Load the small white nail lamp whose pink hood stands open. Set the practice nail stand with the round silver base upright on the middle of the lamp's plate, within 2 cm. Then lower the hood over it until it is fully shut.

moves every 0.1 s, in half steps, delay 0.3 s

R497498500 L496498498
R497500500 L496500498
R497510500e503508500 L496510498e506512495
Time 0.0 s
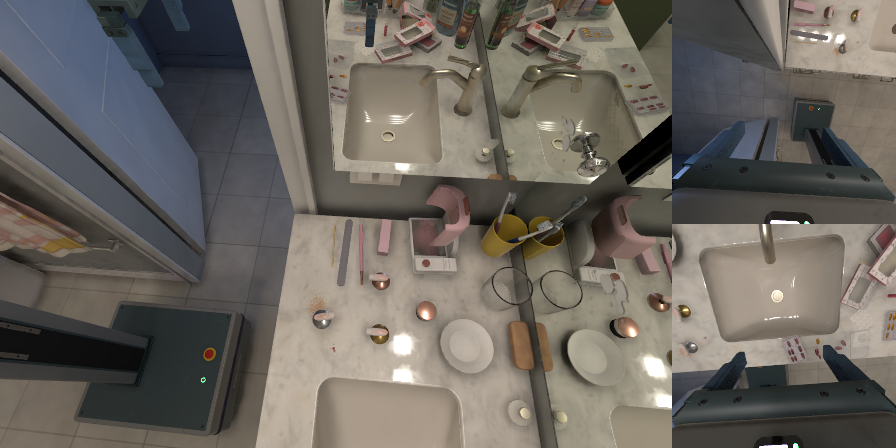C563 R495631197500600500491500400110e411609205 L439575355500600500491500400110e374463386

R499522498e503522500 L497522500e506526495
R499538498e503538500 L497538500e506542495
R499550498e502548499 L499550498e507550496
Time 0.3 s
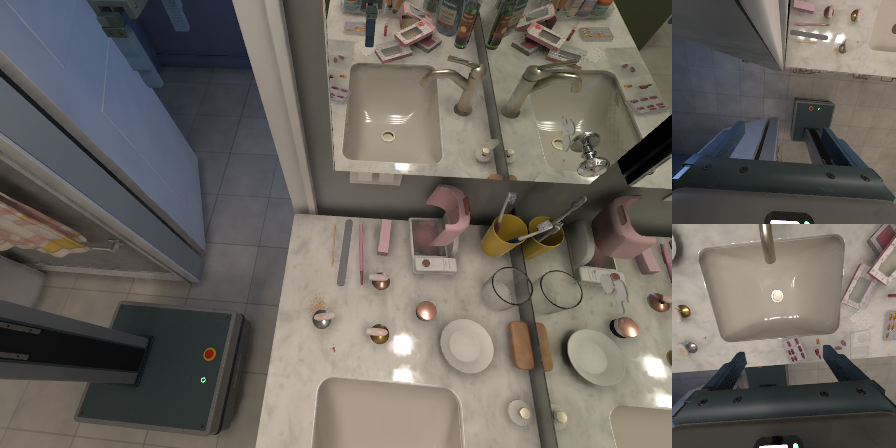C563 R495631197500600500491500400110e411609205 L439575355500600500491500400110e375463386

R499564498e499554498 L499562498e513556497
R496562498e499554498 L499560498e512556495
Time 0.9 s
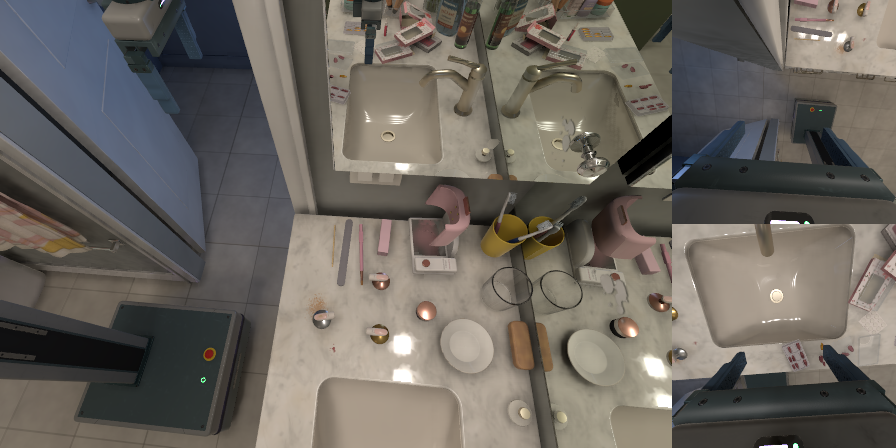C563 R495644197500600500491500400110e411620205 L439588355500600500491500400110e376474386

R499552498e503552500 L497552500e506554495
R499552498e503552500 L497552500e506554495
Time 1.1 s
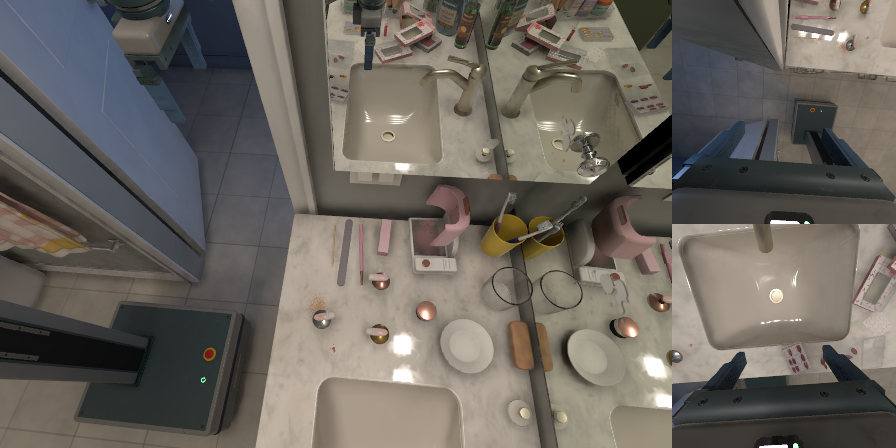C563 R495648197500600500491500400110e411624205 L439592355500600500491500400110e376478386

R499552498e503550500 L497550500e505554496
R497550500e503550500 L496550498e505552496
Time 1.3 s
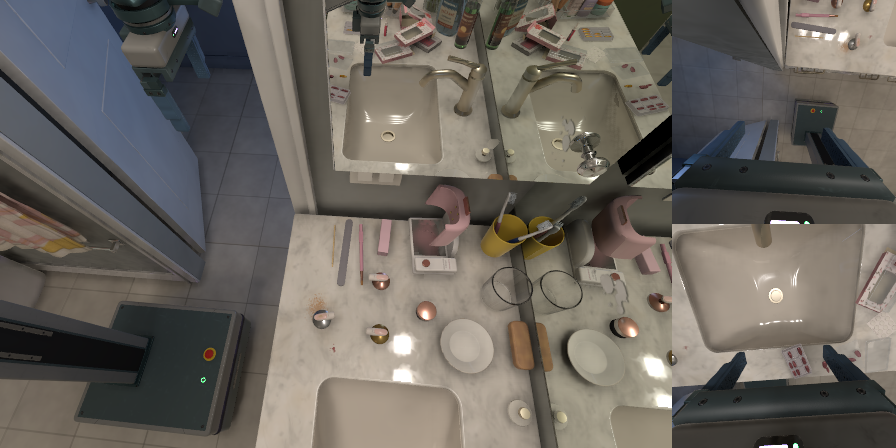C563 R495653197500600500491500400110e410629205 L439597355500600500491500400110e376483386

R497548500e503550500 L496548498e503550495
R497548500e503550500 L496550498e506552495
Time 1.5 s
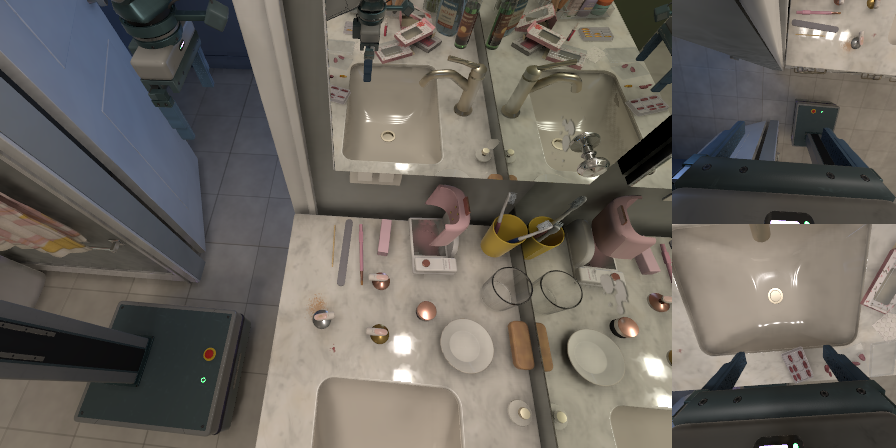C563 R495657197500600500491500400110e411633205 L439601355500600500491500400110e376487386

R499548498e503550500 L499548498e506552495
R499550498e503550500 L499550498e506552495
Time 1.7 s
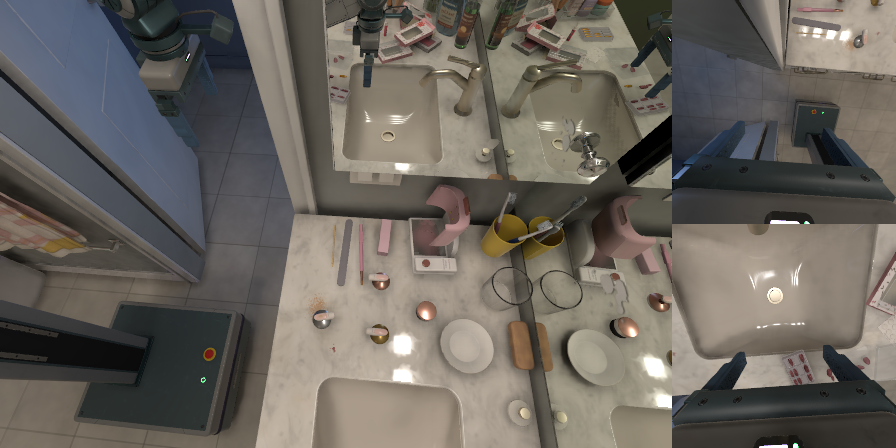C563 R495662197500600500491500400110e411638205 L439606355500600500491500400110e376492386

R499546498e504550499 L499544498e502550493
R499536498e504544499 L497536500e496546493
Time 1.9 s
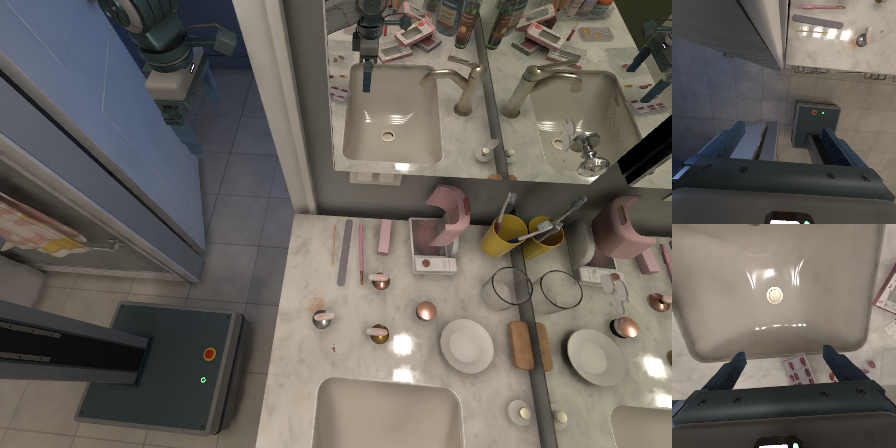C563 R495667197500600500491500400110e411645205 L439611355500600500491500400110e376498386

R496520498 L497520500
hold
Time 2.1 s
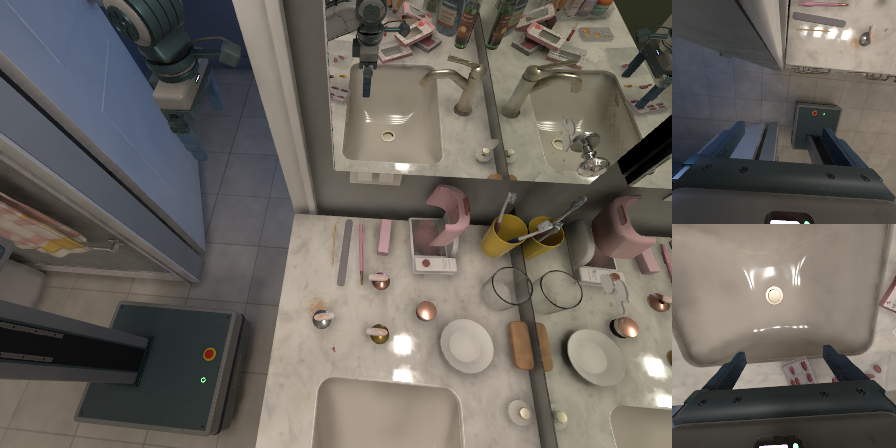C563 R495671197500600500491500400110e411647205 L439615355500600500491500400110e376501386

hold
hold
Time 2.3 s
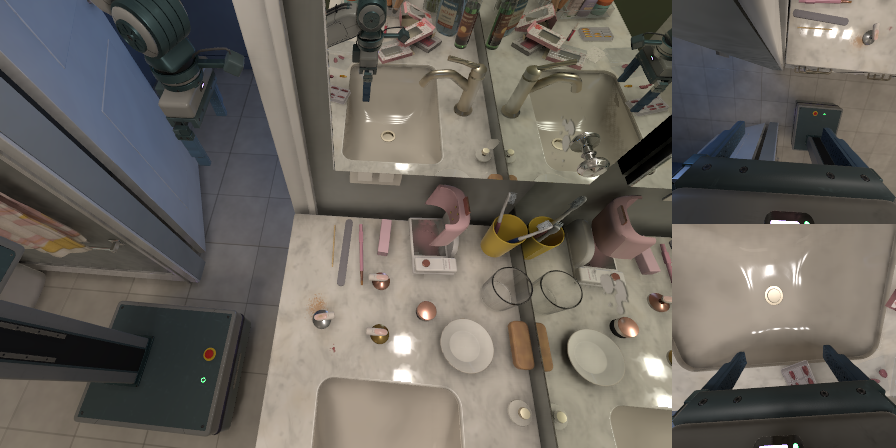C563 R495674197500600500491500400110e411651205 L439618355500600500491500400110e375505386

R499500498
hold
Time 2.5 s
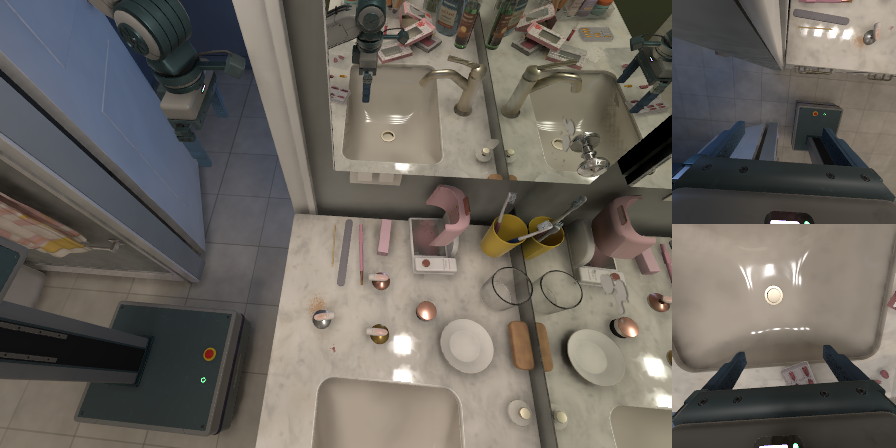C563 R495674197500600500491500400110e411653205 L439618355500600500491500400110e374507386

hold
hold
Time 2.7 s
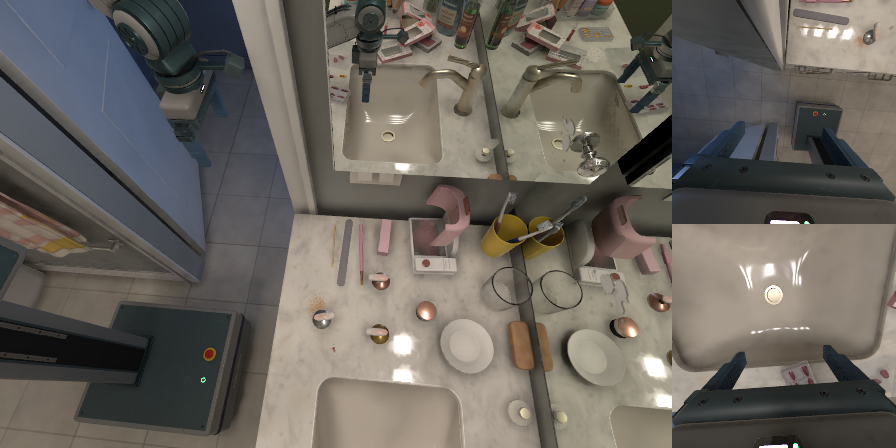C563 R495674197500600500491500400110e411653205 L439618355500600500491500400110e375507386

L499502496499502498500
L504514489497504497500
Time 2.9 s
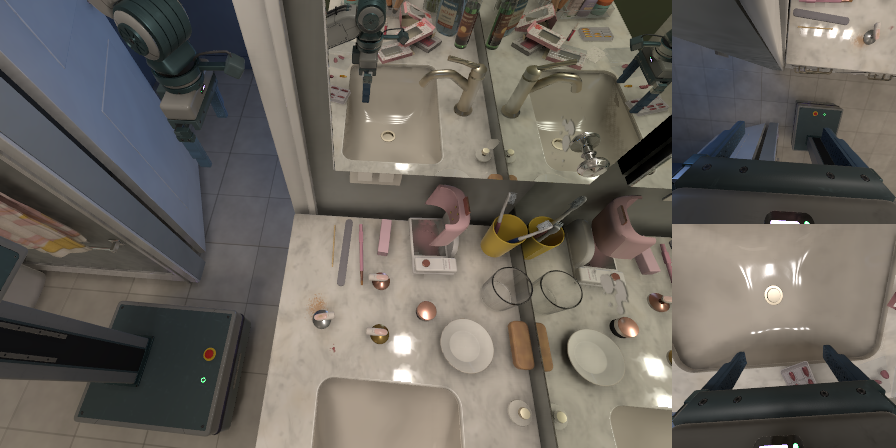C563 R495674197500600500491500400110e411653205 L439618355500600500491500400110e375507386

L512530483494510492500
L520548473490516488500
L528566464484522484500
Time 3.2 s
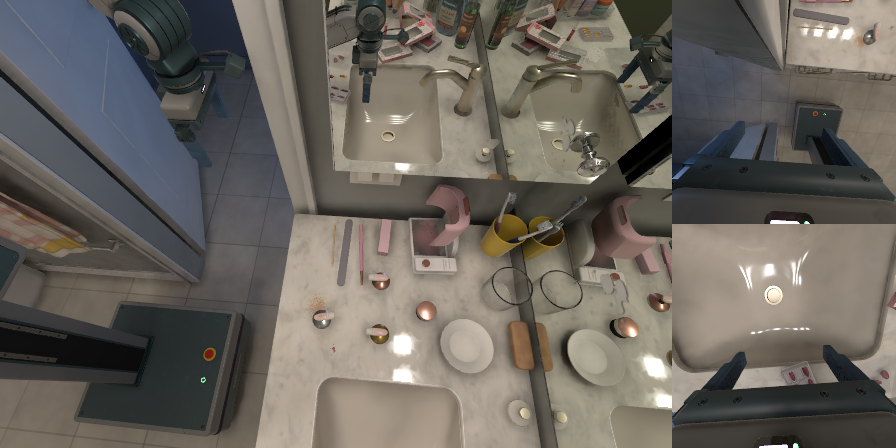C563 R495674197500600500491500400110e411653205 L439618355500600500491500400110e375507386

L530580455482526481500
L530590445478528477500
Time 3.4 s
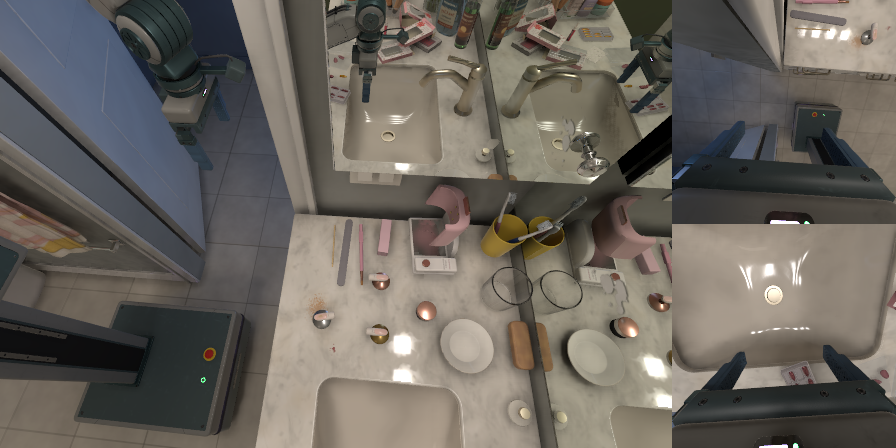C563 R495674197500600500491500400110e411653205 L440621354501600498489499401110e377507385

L525594436476532473500
L518596428473534470500
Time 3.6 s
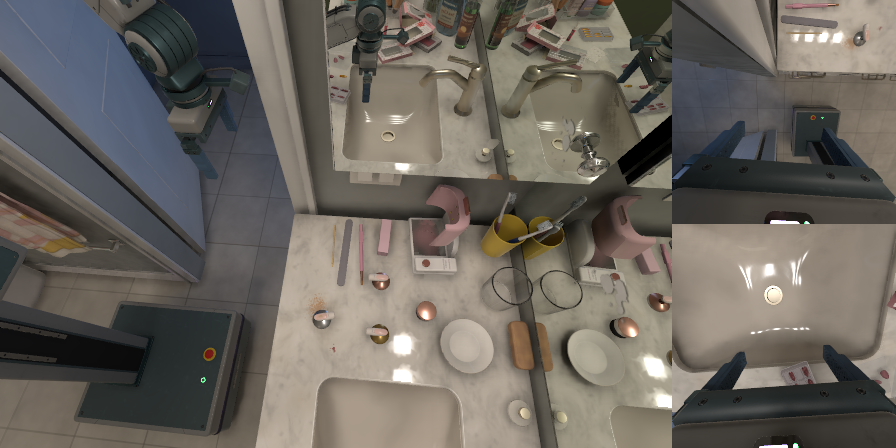C563 R495674197500600500491500400110e411653205 L442626351505600494483495402110e380509385

L512594426471532467500
L505588424468530467500
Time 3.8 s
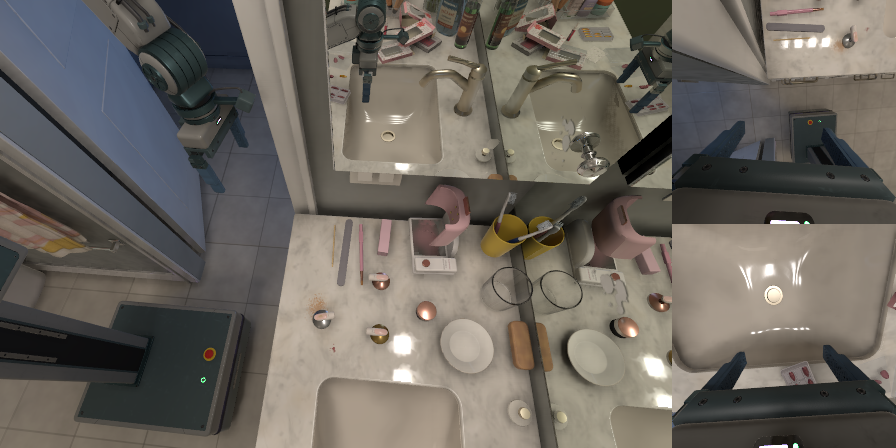C563 R495674197500600500491500400110e411653205 L445633347510599488475491404110e387512385

L495578424466528465500
L487568428468526467500
